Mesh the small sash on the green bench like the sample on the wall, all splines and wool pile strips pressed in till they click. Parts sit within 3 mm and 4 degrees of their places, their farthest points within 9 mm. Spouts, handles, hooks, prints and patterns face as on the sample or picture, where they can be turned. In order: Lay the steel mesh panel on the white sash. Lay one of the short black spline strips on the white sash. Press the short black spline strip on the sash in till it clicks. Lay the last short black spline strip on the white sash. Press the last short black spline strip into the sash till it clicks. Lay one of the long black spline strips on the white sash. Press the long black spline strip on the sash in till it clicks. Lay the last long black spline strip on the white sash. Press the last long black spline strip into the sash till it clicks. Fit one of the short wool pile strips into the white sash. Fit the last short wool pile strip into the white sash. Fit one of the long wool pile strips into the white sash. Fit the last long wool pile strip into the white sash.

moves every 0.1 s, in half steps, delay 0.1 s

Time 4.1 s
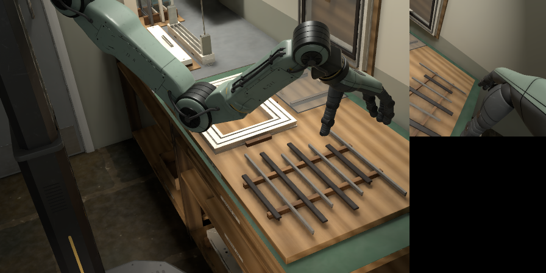C535 R569666489500600500593500538115t519487648i527625649m505626650r484626645e483660507

hold
B495500500
B484500500
B470500500
B461500500
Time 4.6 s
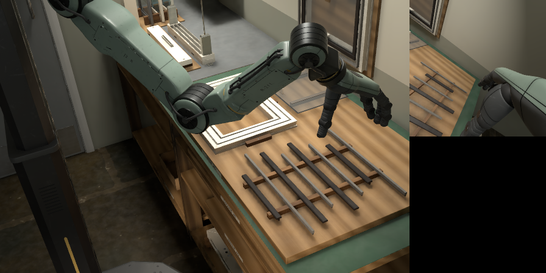C535 R566667488499600500593501538115t519487648i527625649m505626650r484626645e480660506

B460500500
B467500500
B480500500
hold
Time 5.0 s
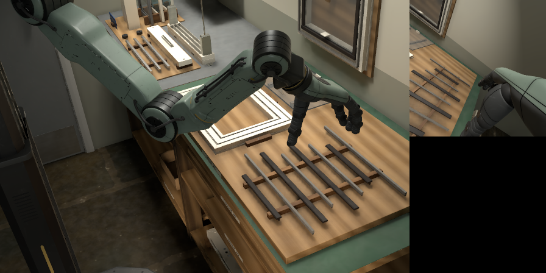C535 R548665481501600500593499537115t519487648i527625649m505626650r484626645e465660500

hold
hold
hold
hold
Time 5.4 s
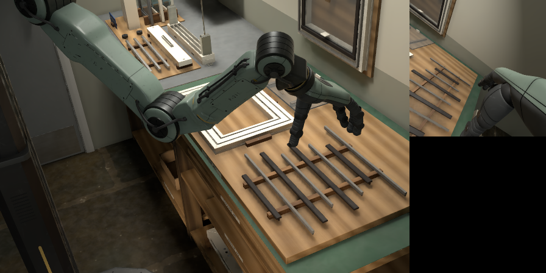C535 R550666482500600500593500538115t519487648i527625649m505626650r484626645e463660500

hold
hold
hold
hold
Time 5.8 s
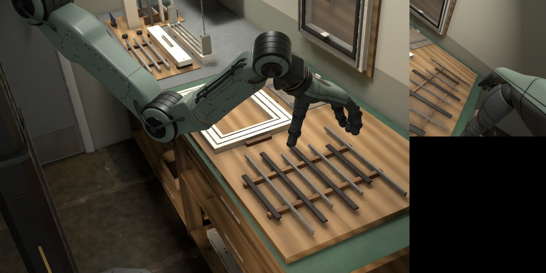C535 R549666481500600500593500538115t519487648i527625649m505626650r484626645e463660500

Ri501500500r500492501
Ri502500500m501500500r500462497
Ri503500500m502500500r502428468
Rm503500500r502436444
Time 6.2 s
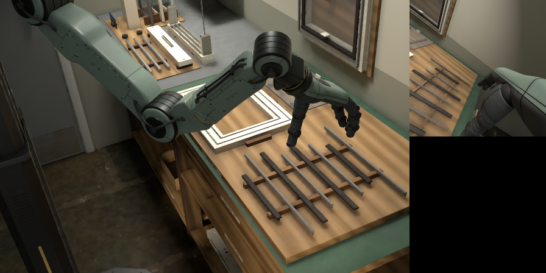C535 R549666481500600500593500538115t519487648i529625649m506626650r483601645e463660500

Rr504465441
Rr502492464
hold
hold
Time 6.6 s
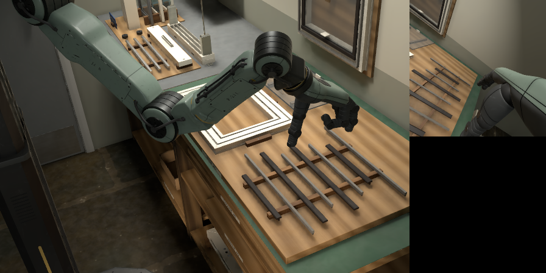C535 R549666481500600500593500538115t519487647i530625649m508626650r487549582e463660500

hold
R500502500e495496503
Re493490504
Re490486506
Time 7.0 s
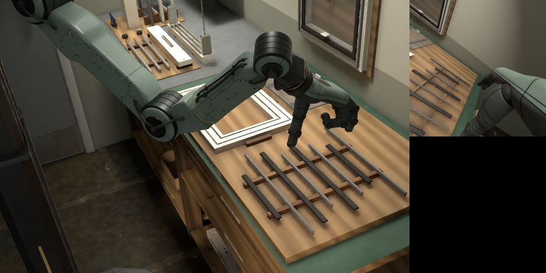C535 R550666481500600500593500538115t519487647i530625649m508626650r487548580e463659500

Re490484506
R500498500e490486506
Re495490503
hold
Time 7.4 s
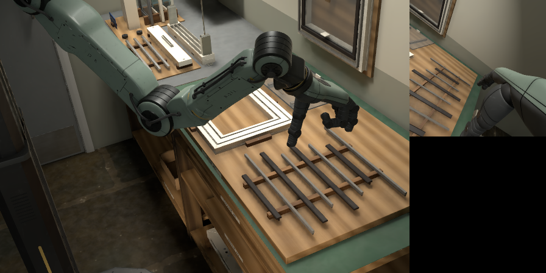C535 R549666481500600500593500538115t519487647i530625649m508626650r487548580e461656501

hold
hold
hold
R500500506t500502501i500495501m500498500
R499504512t500505501i500492501m500494500
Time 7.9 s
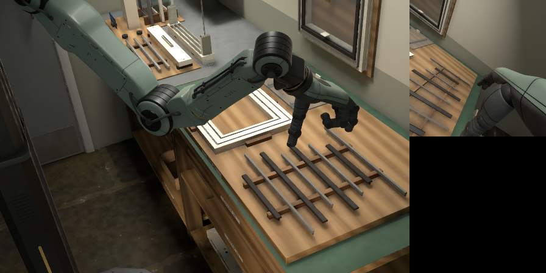C535 R549666481500600500593500538115t519487647i530625649m508626650r487548580e461656501

R498504514t500508501i500490500m500491500
R500504515t500511501i500490500m500490500
R501504513t500510501i500490500m500490500
R500506516t500507500i500490500m500489500
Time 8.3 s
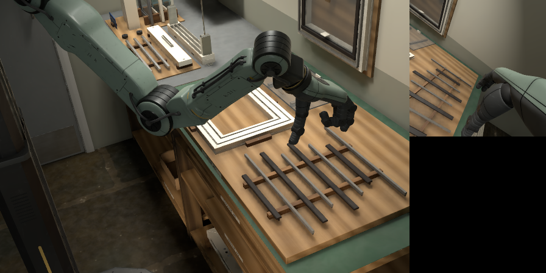C535 R549667484500600500593500537099t520496649i530612650m508615650r487548580e460657503

R499514541501500498500t500504499i500489500m500489500
R498522568t500503498i500489500m500489500
R497530588501500498500t500506499i501489500m500489500
R498534599501498496500t500509500i500489500m500489500
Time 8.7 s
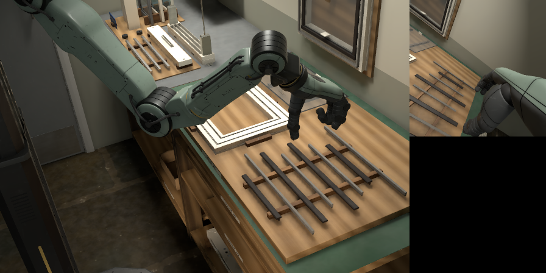C535 R549671495501600500593499537077t520504649i530598650m508602650r487548580e458661508

R499534601t500510500i500489500m500489500
R497534601503500497500t500511500i500489500m500489500
R497536601t500511500i500489500m500489500
R497536601t500511500i500489500m500489500
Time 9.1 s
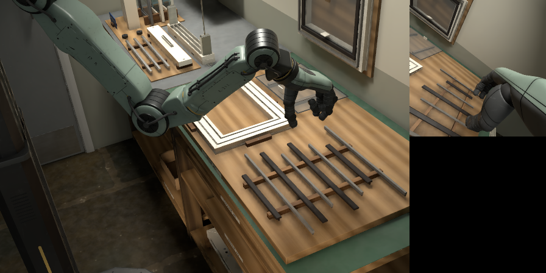C535 R549678518504600501593496538051t520516649i531584650m508588650r487548580e453669520

R497534603501498496500t500511500i500494500m500489500
R497534601t500511500i500495500m500495500
R497534601503500497500t500511500m500495500
R497534601503500497500i500499500m500499500
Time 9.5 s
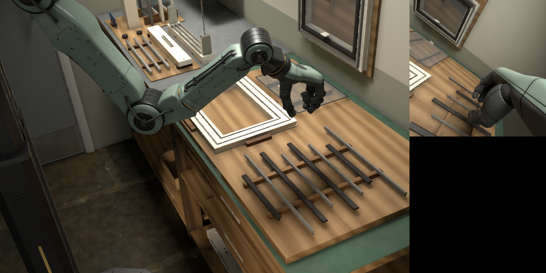C535 R548686540505600502592494538028t520529649i531575650m508577650r487548580e447674531

R497536601503498497500t501512497i499493498m500492498r500500498
R497536601501498496500t500501500i500499500m500499500r499500500
R497534601501500496500t499502500i500501500
R497534601503500497500t500510498i500496499m500496499r500500499
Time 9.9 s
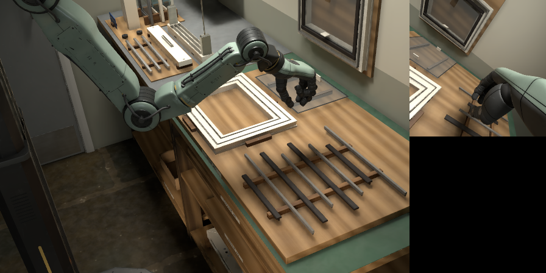C535 R548694563508600503592492539015t520538648i530572650m508572649r486548579e442677540

R499534601503500497500t503527490i498487495m499488494r500500496
R498534599501500496500t500499500i500502500m500502500r501500500
R497534601501498496500t499490503i501507502r500500502
R497536601503498497500
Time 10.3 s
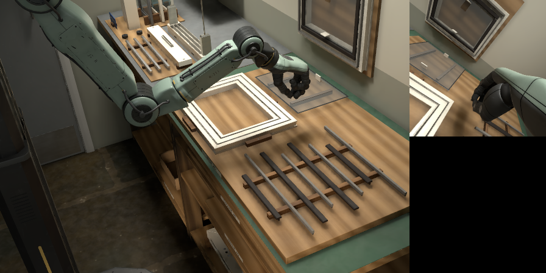C535 R548702585510599503592490539001t520548645i530569648m508569647r487548578e439678547

R497534601504500495500
R497534601
R497534601503500497500
R499534601503498497500
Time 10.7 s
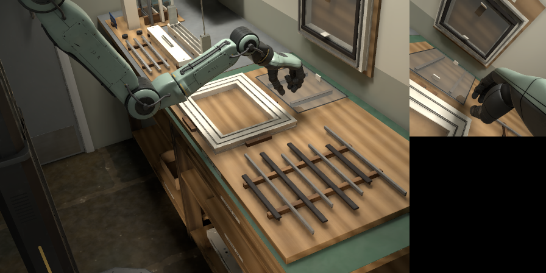C535 R547710608512599505591487539017t520538648i531574650m508574650r486548580e438678555

R499534601501498496500
R498534599501500496500
R499532595503500497500
R499528587503500497500
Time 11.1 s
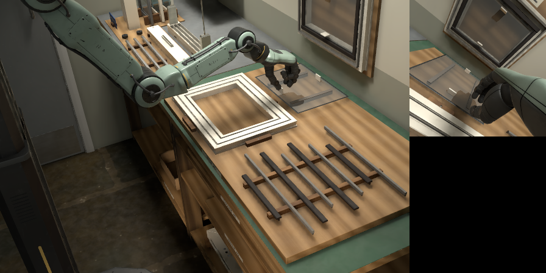C535 R547718630514599505591485539017t520538648i531574650m508575650r486548580e440674565

R499520566503500497500
R501514542
R502506521
R501504511501500498500
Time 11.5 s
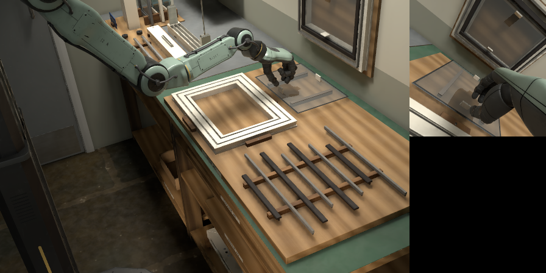C535 R547722644515599507590483539017t520538648i531574650m508575650r486548580e443670572

R502502509
R499502510
R499502510
R499504510
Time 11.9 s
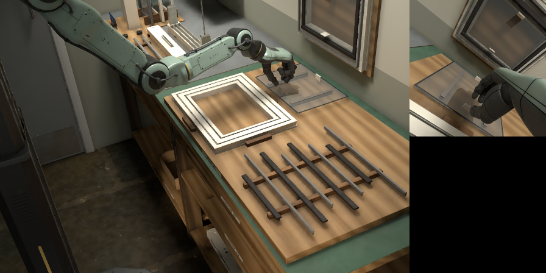C535 R547723646516598507590483539017t520538648i531574650m508575650r486548580e443669574

hold
hold
hold
R501510498
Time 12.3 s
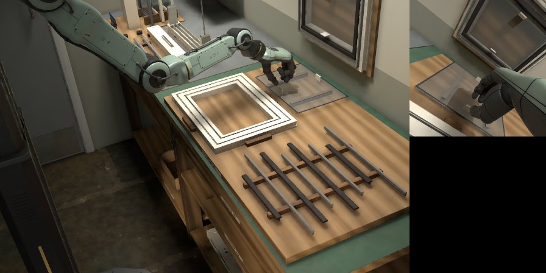C535 R547723647516598507590483539017t520538648i531574650m508575650r486548580e444669575

R502520499
R502522499
R500522500
R500520500
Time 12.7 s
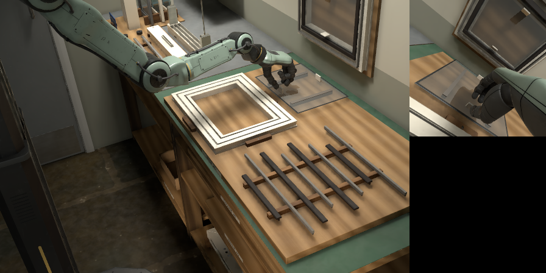C535 R547727647516598507590483539017t520538648i531574650m508575650r486548580e444668575

R500518500t500501500i500498500m500499500
R500510500t500504500i500495500m500496500
R500506500i500495500
Rt500504500i500494500m500496500
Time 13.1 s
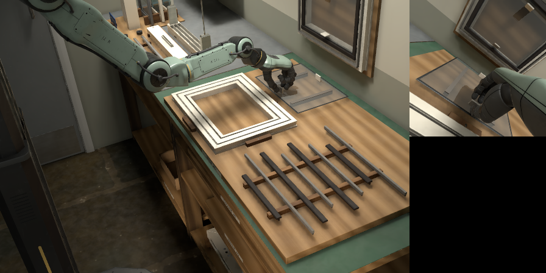C535 R547730647516598507590483539012t520540648i531571650m508572650r486548580e444668575

Rt500504500i500494500m500496500
Ri500494500m500496500
Rt500504500i500495499m500495500
Rt500499500i500499499m500495500
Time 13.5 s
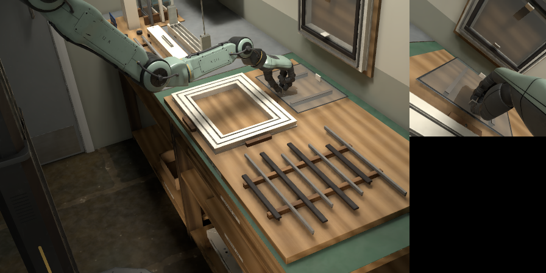C535 R547730647516598507590483539003t520544649i531565651m508567650r486548580e445668575

Rm500495500
R500492500t501511497i498494498m500497498r500500499
R498482499t504532487i496484494m499489493r500500497
R498470499501500496500t507548474i494476489m498481487r500500496
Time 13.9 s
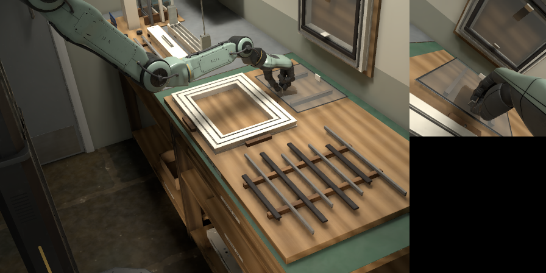C535 R547729647516598507590482539000t520545649i531564650m508564650r486548580e444668575

R499462498504500493500t508550469i493473486m498477485
R499462498505500491500t508549470i493472486r500500496
R498470499504500493500m498476485
R498484499i492472485r500500497
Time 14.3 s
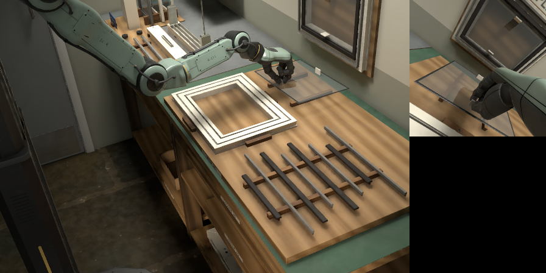C535 R547722647521597509589477539000t519548648i531563650m507564649r486548575e442670573

R500494500r500501497
hold
Rr500501497
hold
R494500498501500498500r500501497
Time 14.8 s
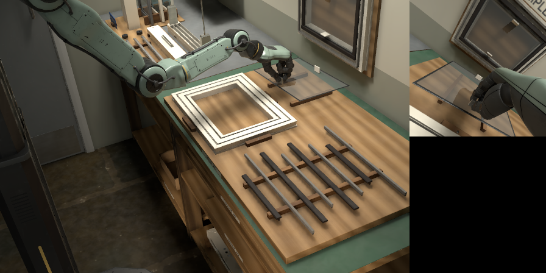C535 R547720647521597510589476539000t519547648i531563650m508564649r486549571e441671573

R487500494
R474498489501500498500
R461498483r500502499
R443500474503500497500
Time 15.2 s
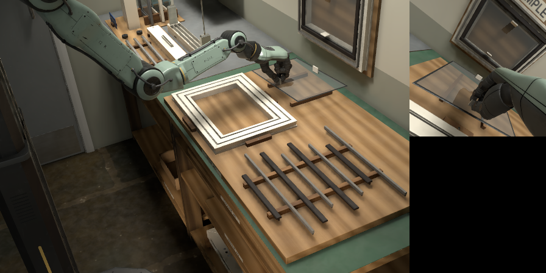C535 R544720645522597510589475539000t519547648i531563650m508564649r486550568e438673571

R428498466503502497500
R415500460503502497500
R410500459503502497500
R406500458503502497500
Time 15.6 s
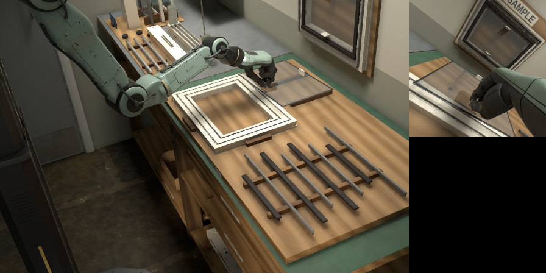C535 R529720639525596512589473537000t519547648i531563650m508564649r486552567e424681561

R406500458503502497500
R404500457503502497500
R404500457503502497500
R408504458503500497500
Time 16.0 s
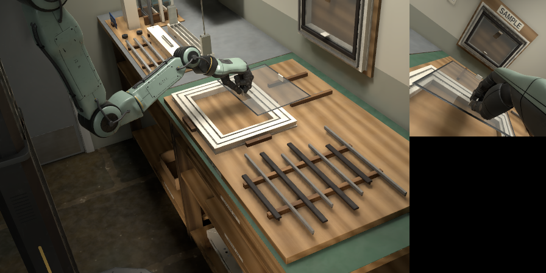C535 R508720629528595514588469535000t519547648i531563650m508564649r486552567e406687547

R414510460503500497500
R428518468502502499500
R444524476t508548471i492472484
R463522484502500501500
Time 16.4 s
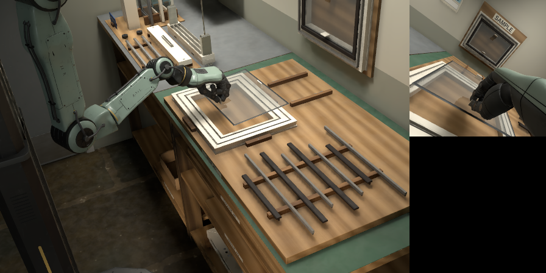C535 R490722621530594516588466533000t519547648i531563650m508564649r486552567e391688533

R476518489
R489510495
hold
hold
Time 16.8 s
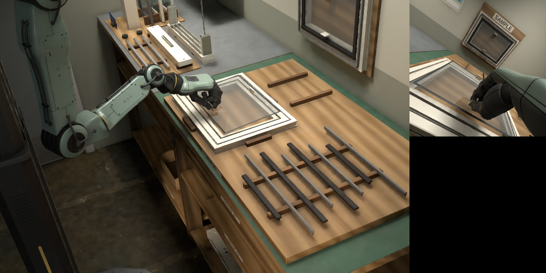C535 R484725618530594517588466533000t519547648i531563650m508564649r486552567e388687527

hold
R499504502499500498500
R498508501499502498500
R498510501
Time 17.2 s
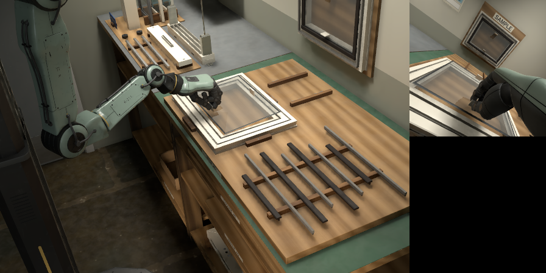C535 R484726618530594516588466533000t519547648i531563650m508564649r486552567e388687527

R500512500501500498500
R499510502
R497506503502500501500
R495504505t509547472i492470484
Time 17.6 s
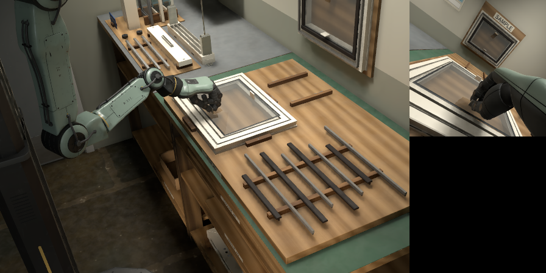C535 R484728619531594516588465533000t519548648i531563650m508564649r486552567e388687527

R493504504
R494502500
R492502498499500502500
R490504497499500504500
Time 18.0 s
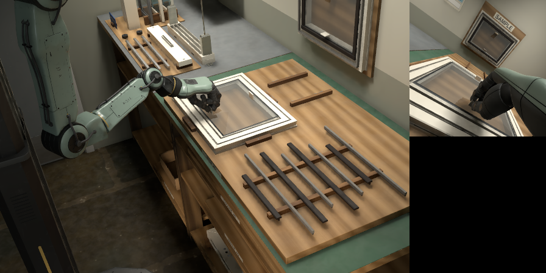C535 R483728619531594516588465532000t519548648i531563650m508564649r486552567e388687527

R492504500496500505500
R496504501496498505500
R500504500498498508500
R502502501496500507500
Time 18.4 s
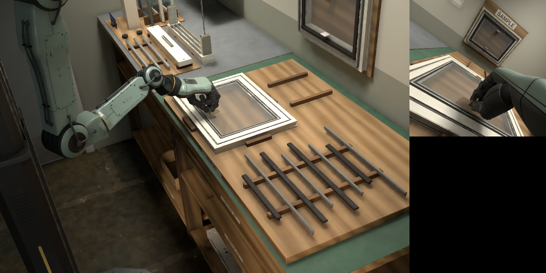C535 R481729618527595515589469533000t519548648i531563650m508564649r486552567e388687527

R504504501
R502504501499500502500
hold
hold
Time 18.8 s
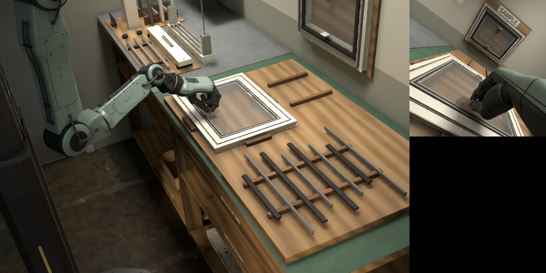C535 R482729618524596514590473533000t519547648i531563650m508564649r486552567e389687529

Rt506537481i494477488m498482489
R502502501t502513496i498492497m500493497
Rt500499500i500501500m499500500
Rm498501500
